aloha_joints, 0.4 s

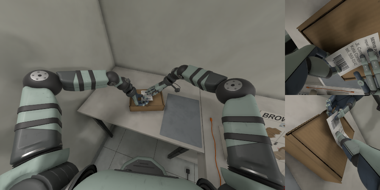R joints 107 14 50 62 29 -48 -111, 581 -68 813, 2 -8 -100, -5 100 -8, 27, tips 47 87 62, 23 121 81, 6 132 81, -14 122 81. L joints 111 32 59 100 32 -28 112, 502 18 844, 31 -88 -36, 47 -19 86, 1, tips 14 -31 105, 18 -44 106, 4 -44 106, -11 -40 102. Torso joints 616. Base. Head 6 50. Camera 131 7 1344, 63 6 -77, 10 -100 0
[1.930, 0.566, 1.034, 1.742, 0.556, -0.484, 1.956, 0.01, 0.014, -0.031, 0.105, 0.018, -0.044, 0.106, 0.004, -0.044, 0.106, -0.011, -0.040, 0.102, 1.866, 0.247, 0.865, 1.082, 0.499, -0.841, -1.930, 0.33, 0.047, 0.087, 0.062, 0.023, 0.121, 0.081, 0.006, 0.132, 0.081, -0.014, 0.122, 0.081, 0.616, 0.000, 0.000, 0.000, 0.098, 0.880]

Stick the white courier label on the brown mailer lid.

[1.951, 0.607, 1.043, 1.852, 0.561, -0.436, 1.991, 0.21, 0.013, -0.026, 0.105, 0.017, -0.054, 0.105, 0.003, -0.055, 0.105, -0.011, -0.052, 0.102, 1.863, 0.221, 0.844, 1.063, 0.516, -0.840, -1.925, 0.29, 0.048, 0.087, 0.063, 0.023, 0.122, 0.077, 0.001, 0.124, 0.091, -0.015, 0.120, 0.083, 0.616, 0.000, 0.000, 0.000, 0.096, 0.880]
